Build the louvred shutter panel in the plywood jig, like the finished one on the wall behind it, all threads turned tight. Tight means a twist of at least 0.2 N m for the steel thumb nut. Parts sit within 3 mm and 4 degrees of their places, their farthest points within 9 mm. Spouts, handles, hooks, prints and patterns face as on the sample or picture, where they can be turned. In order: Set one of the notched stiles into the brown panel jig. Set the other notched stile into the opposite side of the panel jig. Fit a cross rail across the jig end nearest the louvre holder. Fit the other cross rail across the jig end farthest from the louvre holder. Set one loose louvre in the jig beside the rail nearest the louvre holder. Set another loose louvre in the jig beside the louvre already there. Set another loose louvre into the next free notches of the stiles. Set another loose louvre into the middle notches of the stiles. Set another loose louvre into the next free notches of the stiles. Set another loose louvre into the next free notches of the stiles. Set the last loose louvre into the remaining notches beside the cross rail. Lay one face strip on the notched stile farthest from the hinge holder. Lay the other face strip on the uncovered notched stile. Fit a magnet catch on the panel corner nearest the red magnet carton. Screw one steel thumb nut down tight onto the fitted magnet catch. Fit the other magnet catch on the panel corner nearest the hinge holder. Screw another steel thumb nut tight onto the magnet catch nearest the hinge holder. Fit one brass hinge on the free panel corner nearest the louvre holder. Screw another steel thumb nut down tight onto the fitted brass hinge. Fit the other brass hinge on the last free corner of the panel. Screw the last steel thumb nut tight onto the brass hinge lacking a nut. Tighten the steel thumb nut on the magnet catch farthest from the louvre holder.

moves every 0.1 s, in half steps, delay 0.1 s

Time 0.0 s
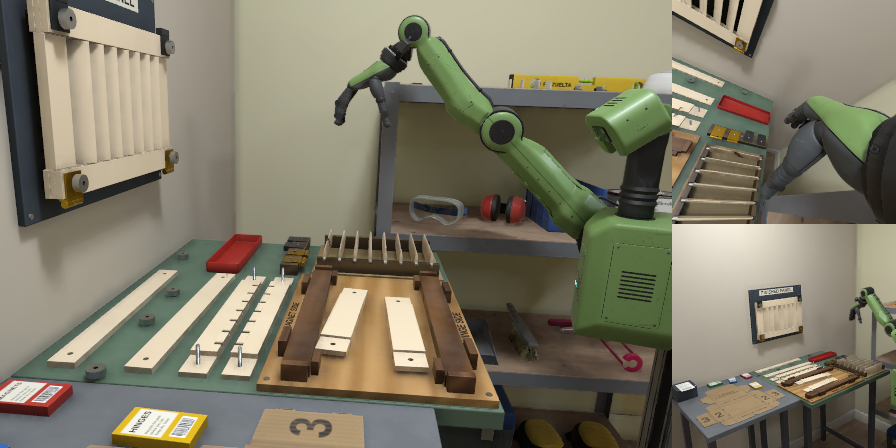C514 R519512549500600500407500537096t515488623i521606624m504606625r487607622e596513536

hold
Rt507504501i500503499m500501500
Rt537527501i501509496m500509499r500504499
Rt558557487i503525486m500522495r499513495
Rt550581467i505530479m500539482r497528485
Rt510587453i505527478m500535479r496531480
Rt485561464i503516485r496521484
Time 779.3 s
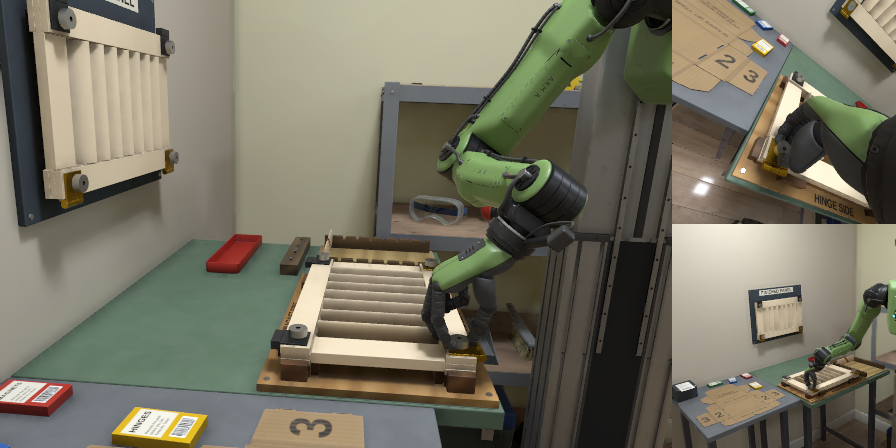C514 R546578406506600500402506518014t508530623i524557624m507562625r490543555e563526476

Rt500499500i500501500m499501500
Rt500498500i500502500m500502500
Rt501497500i500503500m500504500
Rt501496500i500505500m500505500
Rt505493500i500512500m500510500r500498505
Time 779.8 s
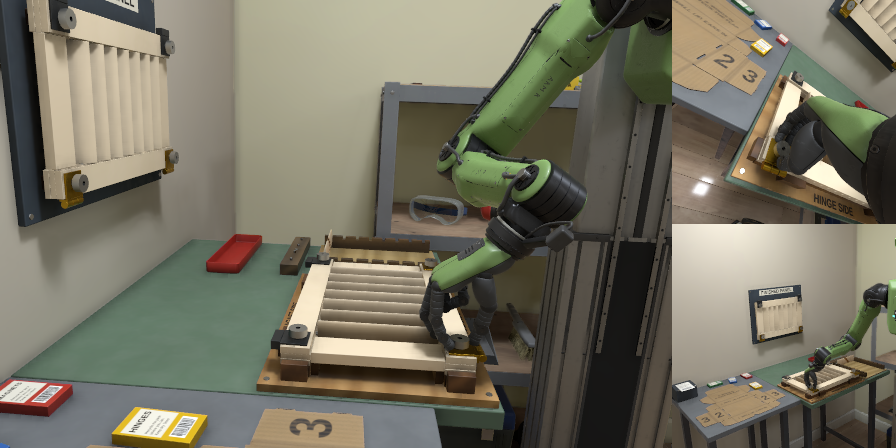C514 R546578406506600500402506519021t508527624i525560624m506565625r490543555e563526476

Rt505495501i499512501m500511501r500499505
Rt505498501i499507501r500499505
Rm500500501r500499505
Rt502501500m500496500r500499505
Rt502501500r500499504
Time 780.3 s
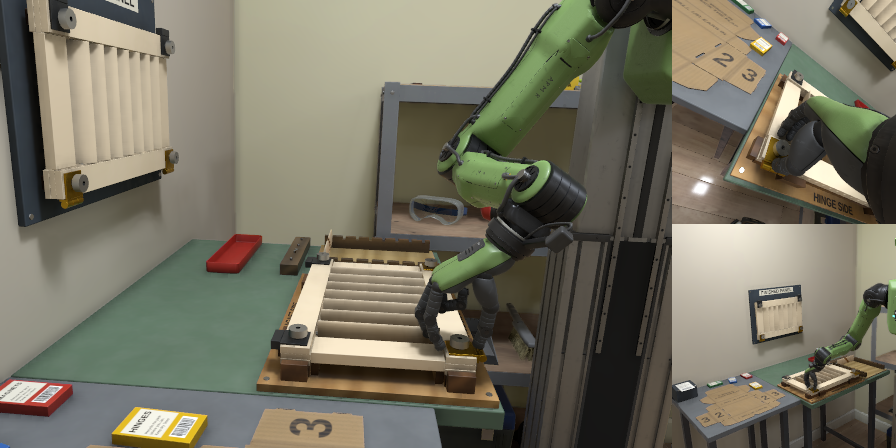C514 R546578406506600500402506519037t513521625i524572625m506574626r490541563e563526476

Rt502501500
Rt502501500
hold
Rt503501500
hold
R498500499
hold
Rt499500500
hold
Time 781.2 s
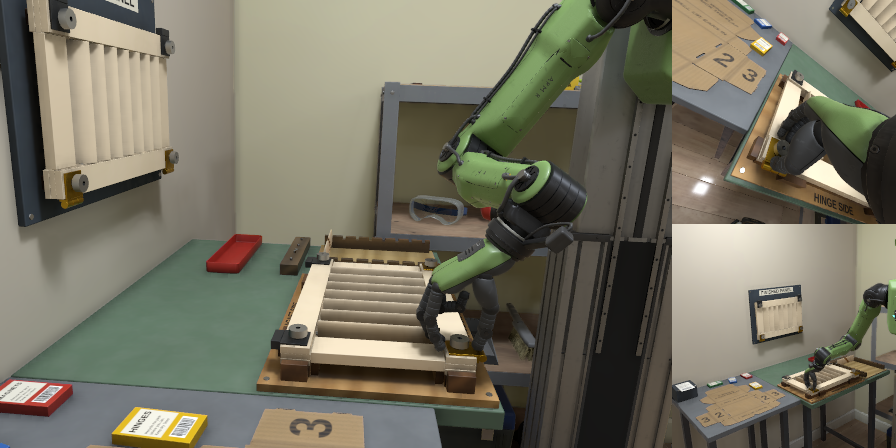C514 R546578406506600500402506519034t516523624i524572625m506571625r490541566e563526476

hold
R500496500500496500500t499501500i499499500
R500494500497490501500t500505499i499497499m500497499
R499496502495480503500t499501500i500498500m500498500
R501500503493470502500t500505499i500498499m500497499
R501500503493466502500t500509498i500496499m500496499r500500497
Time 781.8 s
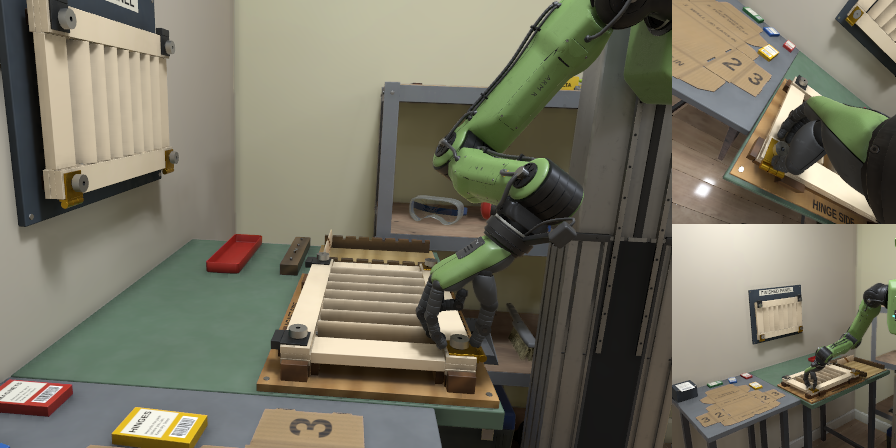C514 R546577406505600498400505508030t515525624i524570625m506569625r490541566e562525478

R502500501493466502500t500499500i500500501m500500501r500500501
R502500501495466503500i500501501m500502501r500500501
R500500500497464503500
R501500498499464504500m500501500
R503500499501466504500
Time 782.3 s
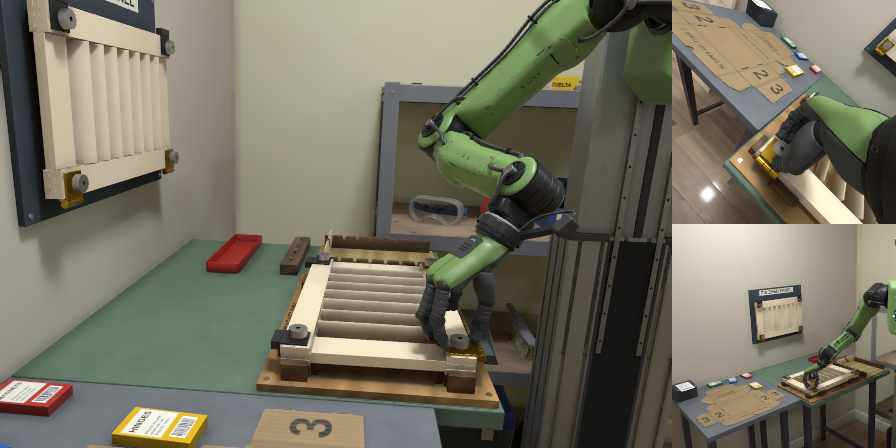C514 R546577406504600496403503475030t515524624i524569625m506569625r490541566e556517487

R503500499503466505500
R503500499504466506500
R503500499504472506500
R500500500503480503500
hold
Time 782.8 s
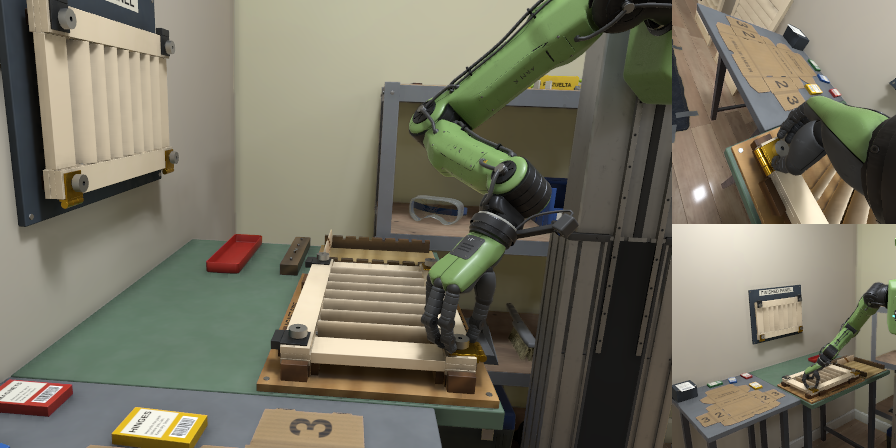C514 R546577406500600500415500448030t515524624i524569625m506569625r490541566e552511491

hold
R503500499500500500500
hold
R500500500
Rt500504500i500496500m500496500
R499500502i500495500m500495500
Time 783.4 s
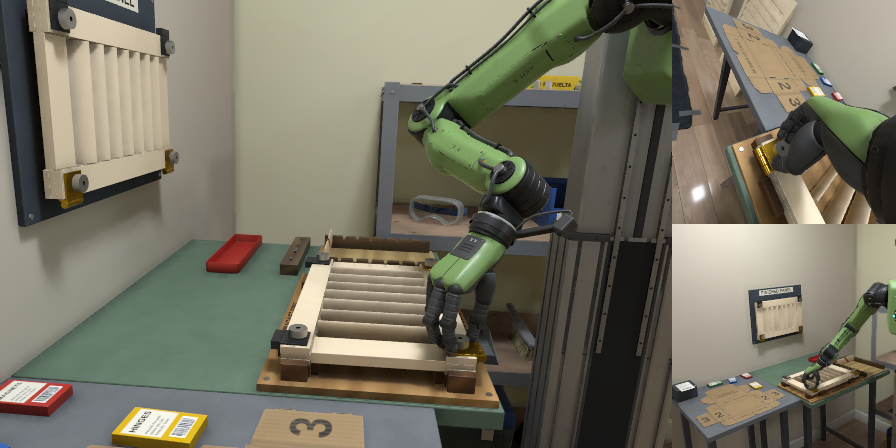C514 R546577406500600500416500446030t515524624i524569625m506569625r490541566e551511491

R501500503t500504500i500495500m500495500
Rt500499500i500495500m500495500
Ri500495500m500495500
Ri500497500m500495500
Rt500507499i500496499m500497499
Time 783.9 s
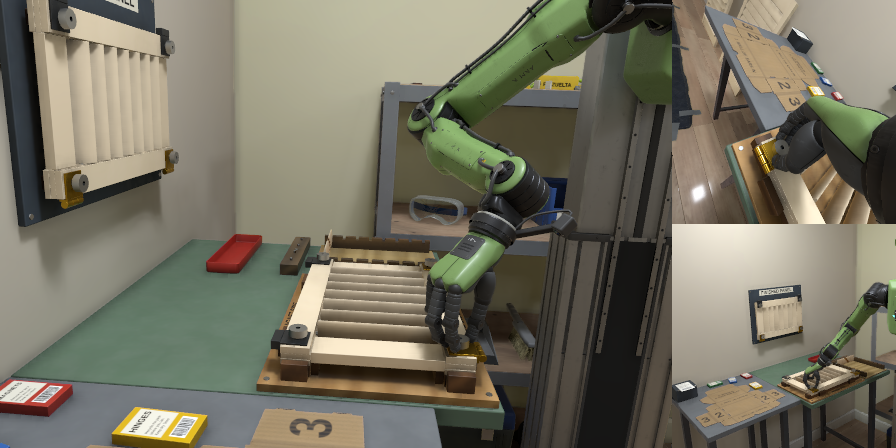C514 R546577406500600500416500446022t515526624i524563626m506562626r490541566e551510491

Rt501521494i498490496m499491495r500500498
Rt503532488i497484494m499486492r500500497
Rt504535485i497483492m499484491
Ri497481493m499483492r500500497
Rr500500497
